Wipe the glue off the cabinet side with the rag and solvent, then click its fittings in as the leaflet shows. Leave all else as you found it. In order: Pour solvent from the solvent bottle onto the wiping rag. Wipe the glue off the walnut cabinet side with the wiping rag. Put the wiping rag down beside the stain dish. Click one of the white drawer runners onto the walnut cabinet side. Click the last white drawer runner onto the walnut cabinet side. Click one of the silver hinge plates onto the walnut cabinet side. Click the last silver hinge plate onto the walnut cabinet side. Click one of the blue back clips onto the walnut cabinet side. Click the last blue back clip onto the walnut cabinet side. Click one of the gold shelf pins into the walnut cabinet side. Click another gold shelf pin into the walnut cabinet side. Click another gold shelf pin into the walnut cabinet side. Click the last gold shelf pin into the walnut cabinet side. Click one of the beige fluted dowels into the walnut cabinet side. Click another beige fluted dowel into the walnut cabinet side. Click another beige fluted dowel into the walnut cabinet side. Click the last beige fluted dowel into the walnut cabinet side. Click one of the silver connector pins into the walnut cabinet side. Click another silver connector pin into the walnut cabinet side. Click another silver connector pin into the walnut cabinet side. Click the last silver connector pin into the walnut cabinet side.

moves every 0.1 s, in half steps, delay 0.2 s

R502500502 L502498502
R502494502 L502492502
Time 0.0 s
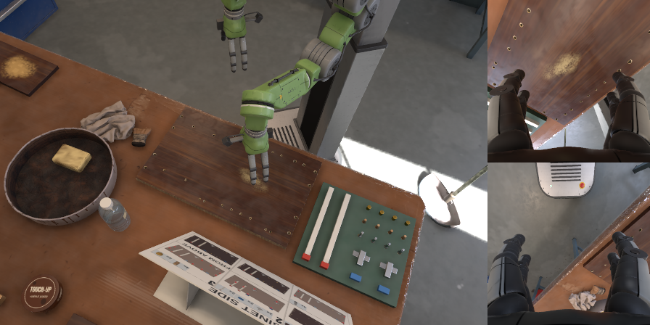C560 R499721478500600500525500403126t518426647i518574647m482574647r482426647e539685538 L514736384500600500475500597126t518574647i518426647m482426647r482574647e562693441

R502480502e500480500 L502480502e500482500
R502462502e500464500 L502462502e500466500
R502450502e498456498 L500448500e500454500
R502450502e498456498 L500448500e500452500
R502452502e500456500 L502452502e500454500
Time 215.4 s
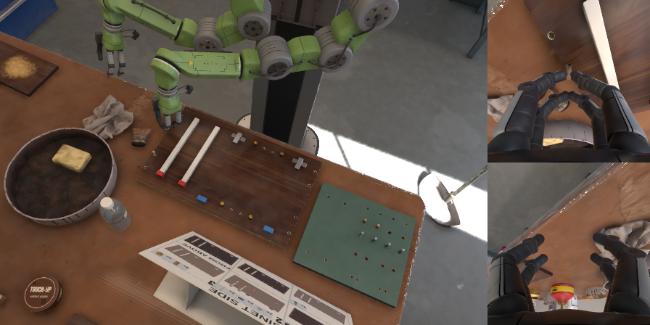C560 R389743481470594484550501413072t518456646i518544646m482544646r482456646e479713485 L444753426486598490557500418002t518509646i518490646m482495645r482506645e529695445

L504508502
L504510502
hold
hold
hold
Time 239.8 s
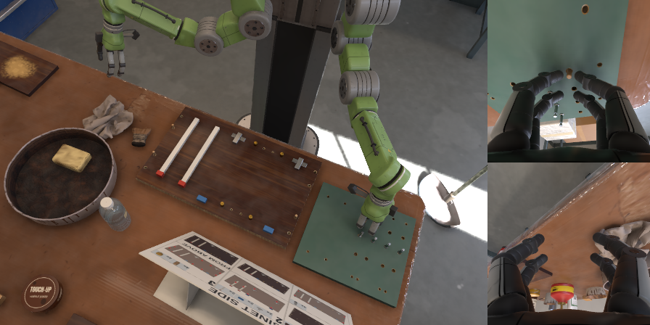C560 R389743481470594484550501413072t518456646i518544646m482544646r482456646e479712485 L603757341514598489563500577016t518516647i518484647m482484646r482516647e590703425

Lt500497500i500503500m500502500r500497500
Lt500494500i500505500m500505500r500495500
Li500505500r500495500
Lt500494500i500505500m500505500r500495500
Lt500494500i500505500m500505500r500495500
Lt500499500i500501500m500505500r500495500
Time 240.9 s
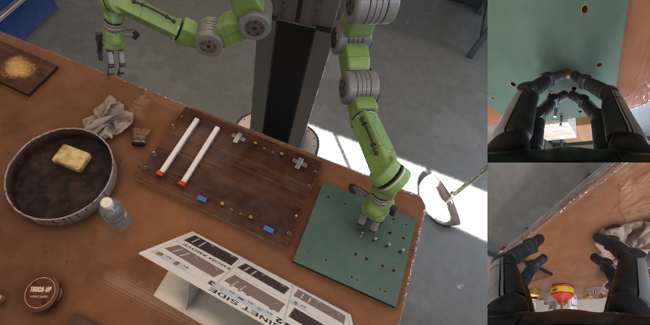C560 R389743481470594484550501413072t518456646i518544646m482544646r482456646e479712485 L603757341514598489563500577006t518510647i518488648m482493647r482507647e590703425

L500480502m500513493
L498462504
L487440509
L472432517
L445446531
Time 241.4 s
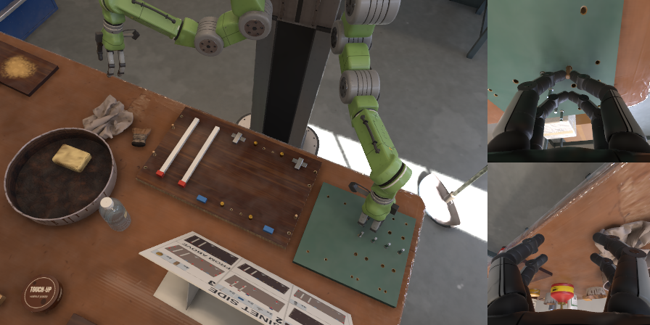C560 R389743481470594484550501413072t518456646i518544646m482544646r482456646e479712485 L603753342514598489563500577002t518507647i518489647m482494645r482505645e590702425

L421468544
L410486553502502500500
L408496557
L411500561
L417502566
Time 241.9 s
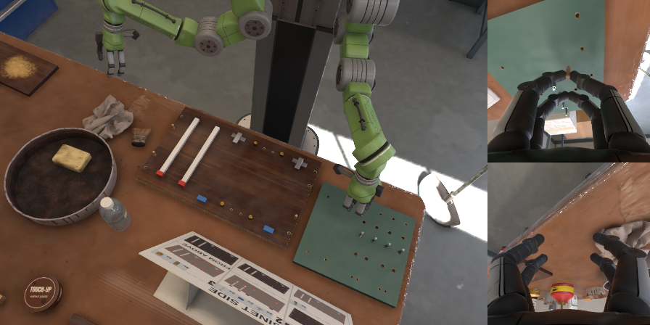C560 R389743481470594484550501413072t518456646i518544646m482544646r482456646e479712485 L588742350514598488564500577002t518507647i518489647m482494645r482505645e586698432

L428508571502502502500
L438516572
L456532556
L474544536
L488544517
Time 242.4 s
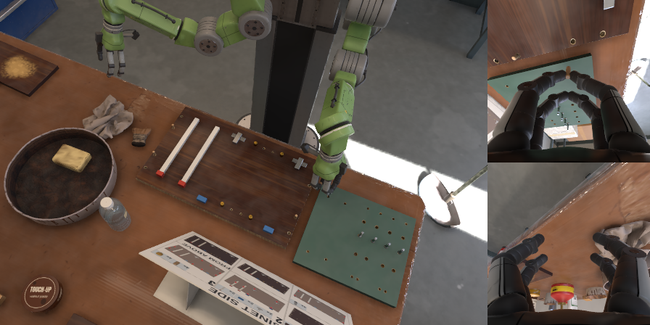C560 R389743481470594484550501413072t518456646i518544646m482544646r482456646e479712485 L568743367514598488565501576002t518507647i518489647m482494645r482505645e585702444

L497534506
L500518502
hold
L502500502
hold
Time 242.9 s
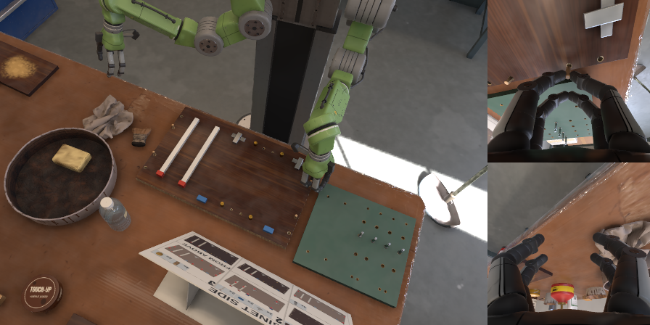C560 R389743481470594484550501413072t518456646i518544646m482544646r482456646e479712485 L564752371513598489565500576002t518508647i518489647m482494645r482505645e586706448

hold
L504502502498500502500
L504506502496500502500
Re500498500 L504508502e501518506
Re500496500 L502508502e500518500
Re500496500 L502510502e500514500
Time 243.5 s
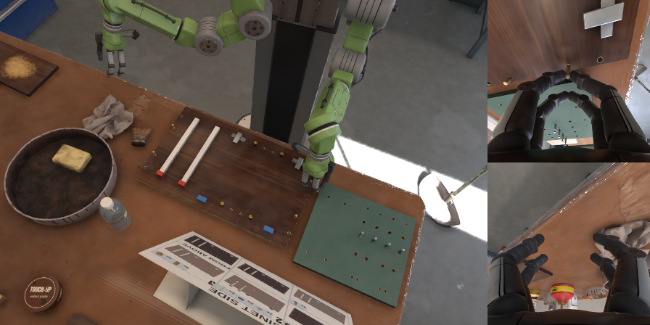C560 R389743481470594484550501413072t518456646i518544646m482544646r482456646e479712485 L565753372513598487565501576002t518508647i518489647m482494645r482505645e586706449

L502510500
hold
hold
hold
Lt500494497i500509496m500507497r500493497
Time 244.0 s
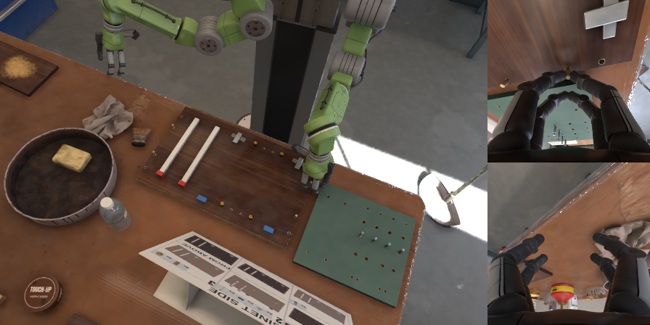C560 R389743481470594484550501413072t518456646i518544646m482544646r482456646e480712485 L565755372513598487565502576002t518508647i518489647m482494645r482505645e586709449

L502500500t500501500i500501500m500501500r500499500
Li500499500m500499500r500501500
Lt500501500i500499500m500499500r500501500
Lt500502500i500498500m500498500r500502500
L500496502t500503500i500497500m500497500r500503500
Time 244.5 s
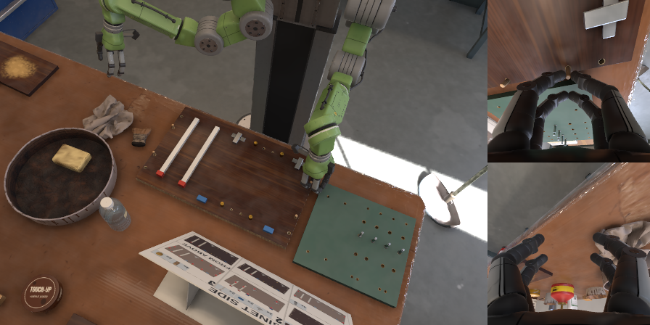C560 R389743481470594484550501413072t518456646i518544646m482544646r482456646e480712485 L565755372512598487565502576006t518509647i518488647m482493646r482507646e586709449

L500490500t500507499i500494499m500493500r500507500
L500482500t500505499i500496499
L500480500i500499500m500495501r500505501
L500482500m500497501r500503501
Li500501500
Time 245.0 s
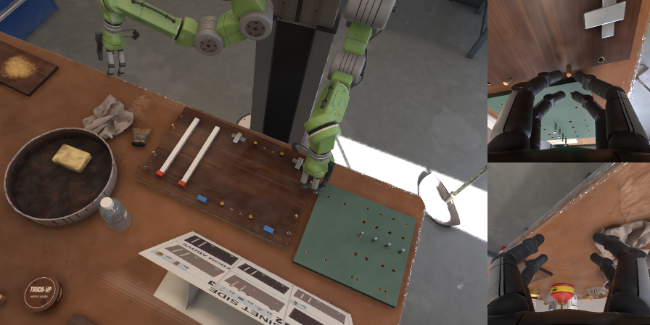C560 R389743481470594484550501413072t518456646i518544646m482544646r482456646e480712485 L564753372512598487565502576016t518515647i518483646m482487646r482513646e586708449

hold
Lr500501500
hold
Lt501498500i500503500m500503500r500497500
Lt501496500i500505500m500505500r500495500
Lt500496500m500505500r500495500
Lt500496500i500505500m500505500r500494500
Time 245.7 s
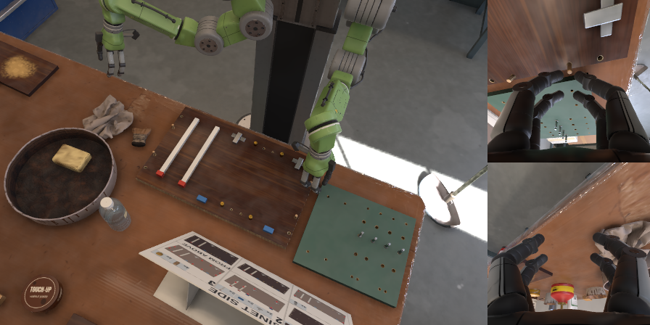C560 R389743481470594484550501413072t518456646i518544646m482544646r482456646e480712485 L564751371513598487565502576014t518515646i518485647m482486647r482514647e586707449

Lt500496500i500505500m500505500r500494500
Lt500496500i500505500m500505500r500494500
Lt500496500i500505500m500505500r500495500
Lt500496501i500504500
L502500500t500499499i500502499m500504498r500496498
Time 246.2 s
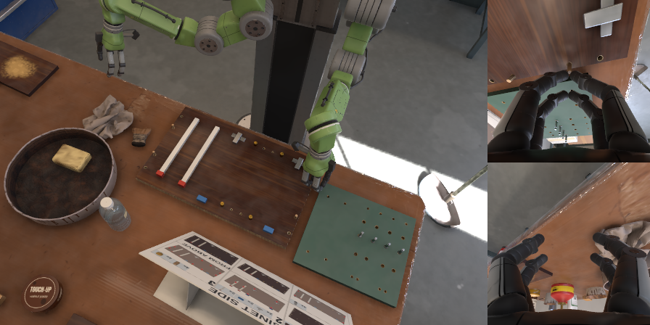C560 R389743481470594484550501413072t518456646i518544646m482544646r482456646e480712485 L564751371513598487565502576001t519509646i518492647m482492647r482507647e586707449

L502506502t500495497i500509496m500510495r500490495
L504510502t500495498m500510496r500491496
L502512502t500496499i500507498m500508497r500493497
L502514502t500494498i500508497m500510496r500491496
L502518504t500490496i500514494m500516493r500484493
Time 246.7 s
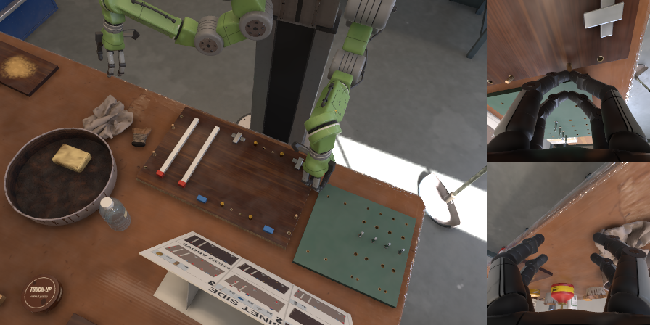C560 R389743481470594484550501413072t518456646i518544646m482544646r482456646e480712485 L564752371513598487565502576000t519507646i518495646m482494647r482506647e586708449

L502522502t500488494i500517491m500519490r500481490
L504528504i500517492
L504532504
L506532505t500489495i500516493m500518491r500481491
L506528503t500494498i500510497m500511495r500487495
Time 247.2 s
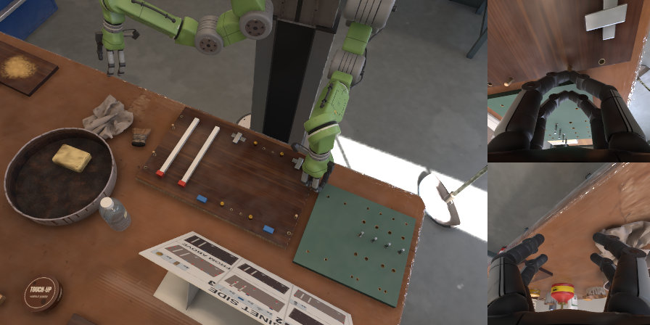C560 R389743482470594484550501413072t518456646i518544646m482544646r482456646e480712485 L564754372512598486565503576000t518506646i518495645m482495647r482505647e586709449

L506512501i500509497r500488495
L504504500t500494498
L504494498r500489495
L502486498t500493497i500510496r500488494
Lt500492497i500512495m500513494r500487494
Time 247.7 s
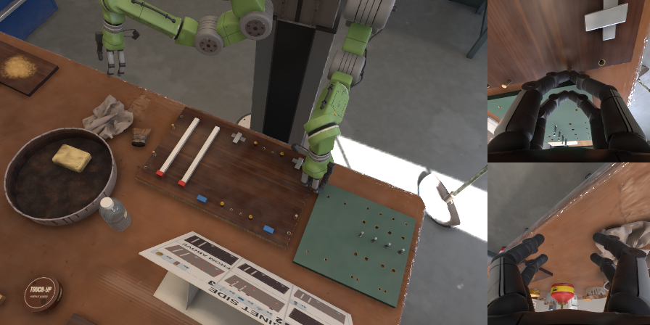C560 R389743481470594484550501413072t518456646i518544646m482544646r482456646e480712485 L564754372512598487565502576000t518506646i518495646m482494647r482506648e586709449

Lt500491496i500513494m500515493r500485493
Lt500490495i500514493m500516492r500484492
L502498500t500489495i500516492m500517491r500483491
L502498500t500489494i500517491m500518490r500482490
hold
Re506490501 L502488498t500491495i500515493m500516492r500484492
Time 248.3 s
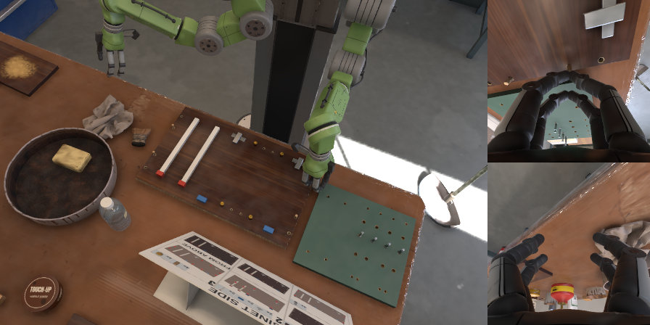C560 R389743481470594484550501413072t518456646i518544646m482544646r482456646e480712485 L564753371513598487565502576000t518506646i518495646m482495647r482505647e586708449

L504470496t500499498i500504497m500505496r500495496e497486492
L518464480498500498500t500508500i500492500m500493499r500507499
L537478458498500496500t500510501i500488501m500488500r500512500
L555490435496500496500
L570498425496498496500i500493501m500493501
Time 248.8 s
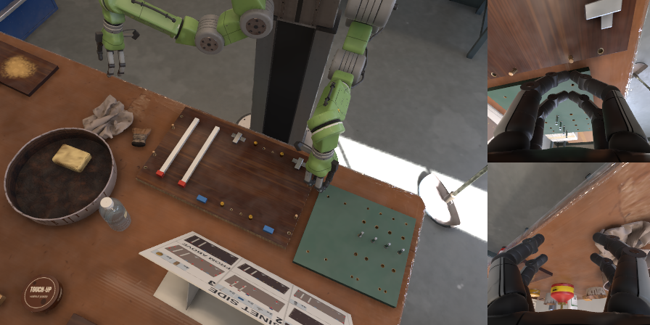C560 R389743481470594484550501413072t518456646i518544646m482544646r482456646e480710485 L567748369513598486565502576002t518510646i518493646m482492646r482508646e586706447

L580498422495498493500t500501500m500498500r500502500
L584498424493500491500
L588498429491500491500
L592498431491500491500i500501500m500501500r500499500
L594498431491500489500
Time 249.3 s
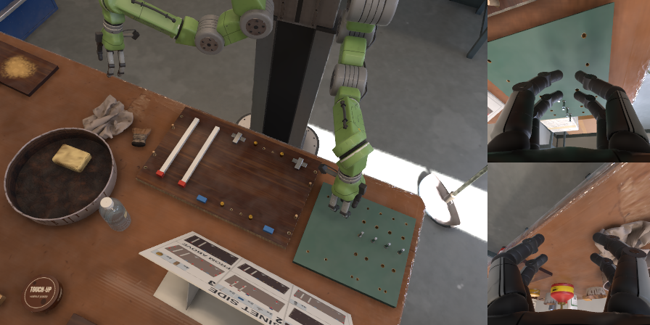C560 R389743481470594484550501413072t518456646i518544646m482544646r482456646e480711485 L585747349519597484564501577017t518516647i518483647m482483646r482517647e585707434

L591498433491500489500
L593498435491498489500
L593498435491498491500
L589498439493500491500
L578500446493500491500
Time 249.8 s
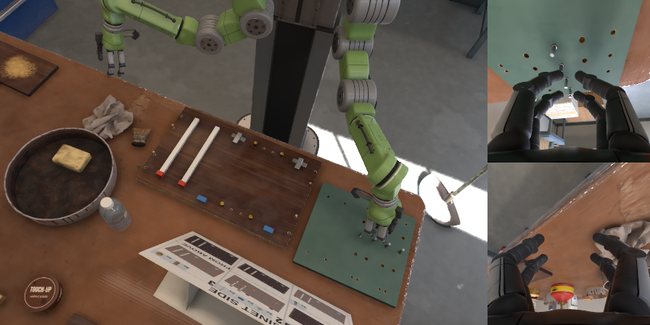C560 R389743481470594484550501413072t518456646i518544646m482544646r482456646e480711485 L606747333525594479564500577016t518516647i518484647m482484646r482516647e589707421

L563504458493500493500
L543510472494500495500
L524510484
L509506495498500498500
hold
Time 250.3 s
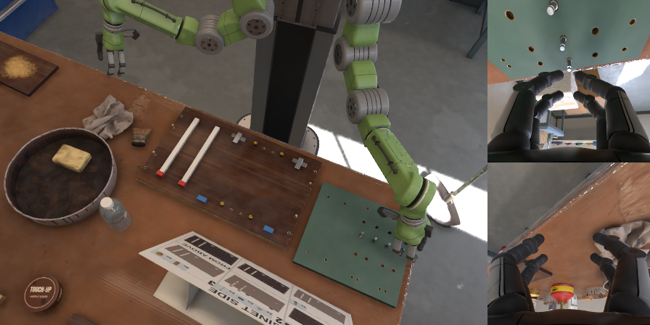C560 R389743481470594484550501413072t518456646i518544646m482544646r482456646e480711485 L625748319531592475563500577016t518516647i518484647m482484646r482516647e595705410

L500500502
hold
L500508502
L500522502
L500532502
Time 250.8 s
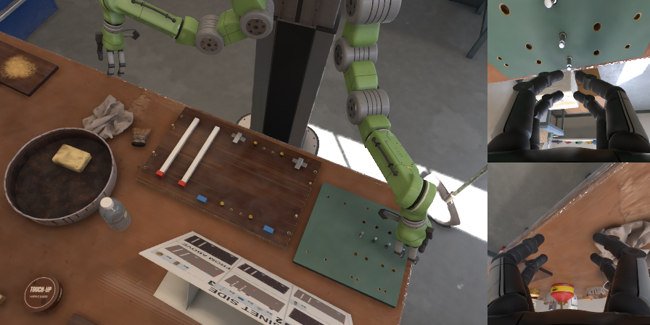C560 R389743481470594484550501413072t518456646i518544646m482544646r482456646e480711485 L625749319531591474563500577016t518516647i518484647m482484646r482516647e595706410

L500530502
L500518502
hold
L502500502
hold
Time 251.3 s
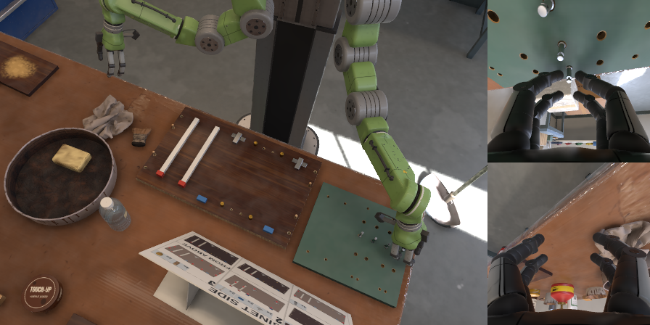C560 R389743481470594484550501413072t518456646i518544646m482544646r482456646e480711485 L625755319531591474563500577016t518516647i518484647m482484646r482516647e595708410

L500500502
hold
hold
L498498500
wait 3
Lt500495500i500506500m500505500r500495500
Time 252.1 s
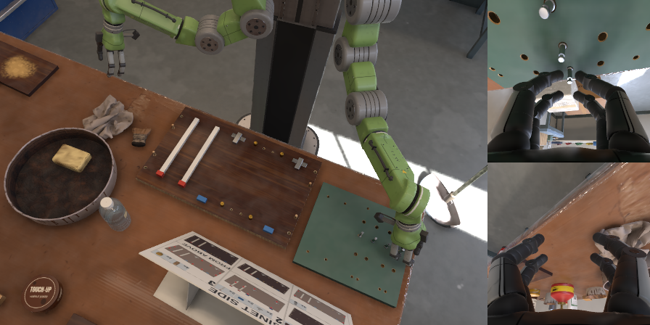C560 R389743481470594484550501413072t518456646i518544646m482544646r482456646e480711485 L625755319531591474563500577016t518516647i518484647m482484646r482516647e595708411

L502498502
Lt500495500i500506500m500505500r500495500
Lt500495500i500506500m500505500r500494500
Lt500495500i500506500m500505500r500494500
L502500502t500500499i500501499m500505500r500494500
Lt500498499i500504498m500501500r500498499
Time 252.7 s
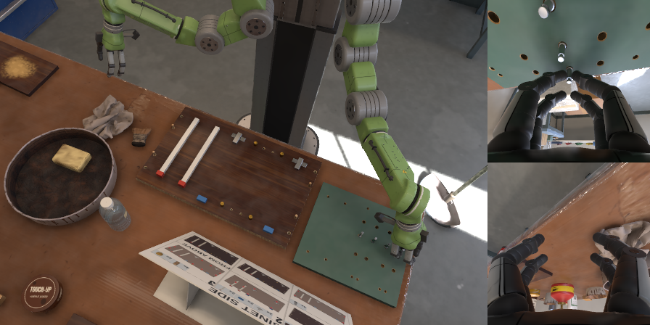C560 R389743481470594484550501413072t518456646i518544646m482544646r482456646e480711485 L625755319531591474563500577005t518511647i518490647m482490647r482510647e595708411

Lt500493497i500510495m500506497r500494496
Lt500489496i500516494m500512494r500488494
Lt500487494i500519491m500515492r500485492
L500488502r500486493
L500468502
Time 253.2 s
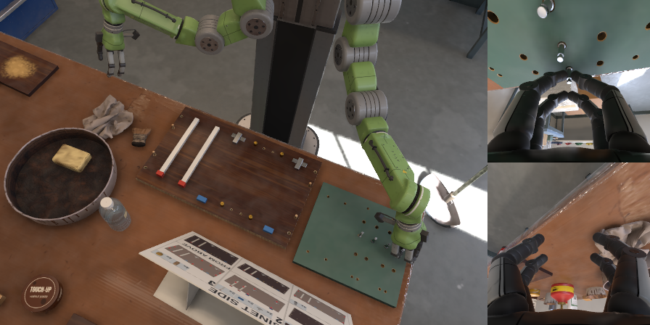C560 R389743481470594484550501413072t518456646i518544646m482544646r482456646e480711485 L625755319531591474563500577002t518509647i518491647m482493646r482506646e595708411

L494448503t500488495
L485438507
L469444513500506500500
L450458519500518500500
L429476527500526500500
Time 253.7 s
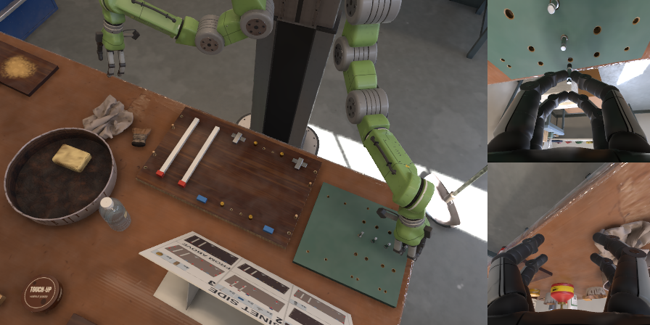C560 R389743481470594484550501413072t518456646i518544646m482544646r482456646e480711485 L624746319531591474563500577001t518509647i518492647m482494646r482505646e594705410

L408490533502530500500
L396498538502532500500
L391500539500534500500
L391500539500534500500
L391500539502534502500
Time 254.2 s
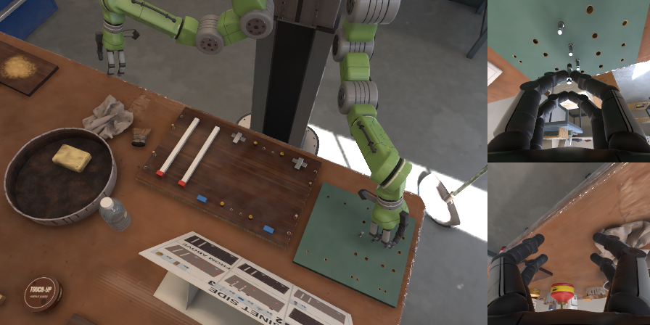C560 R389743481470594484550501413072t518456646i518544646m482544646r482456646e480711485 L607740325526591468577500564001t518509647i518492647m482494646r482505646e588707420

L390500537502534502500
L392500537502534502500
L392502537502534500500
L391500539500534500500
L391500539500534502500
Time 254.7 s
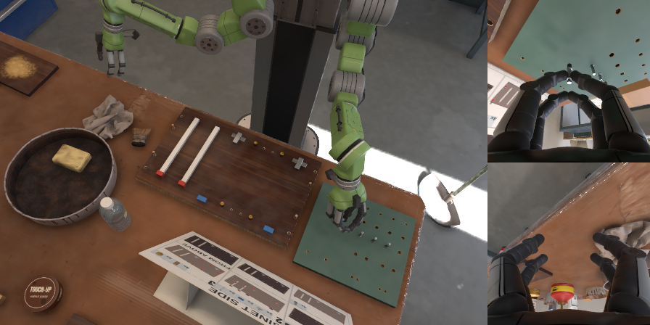C560 R389743481470594484550501413072t518456646i518544646m482544646r482456646e480711485 L576740336515591462593500536001t518509647i518492647m482494646r482505646e583709430

L393500539500534502500
L394500537502534502500
L392500537502534502500
L392498537500534502500
L392500537500534500500
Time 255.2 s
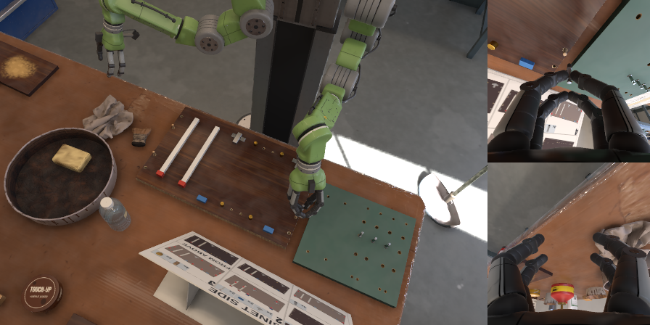C560 R389743481470594484550501413072t518456646i518544646m482544646r482456646e480711485 L548740345503591459600500507001t518509647i518492647m482494646r482505646e579710436

L394500537500534500500
L394498537502536502500
L396500538502534502500
L394498537500534502500
L394498537500534502500
